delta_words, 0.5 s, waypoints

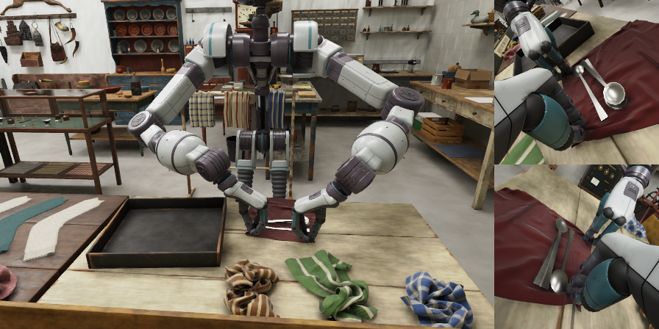R 13 582 929, 3 100 0, 96 -2 -30, 0, tips 19 52 153, 31 59 154, 5 60 154. L 179 581 885, -2 100 0, 98 2 -18, 0, tips 21 -46 154, 29 -63 155, 6 -60 154. Base. Camera 1402, -1 36 93, 100 2 0

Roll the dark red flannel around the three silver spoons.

R right 3 down 1 tipaway 0 open 1t505518494i498490496m501496498 L left 3 down 2 tipaway 0 open 1t502480492i499515494m501506497 B500500500
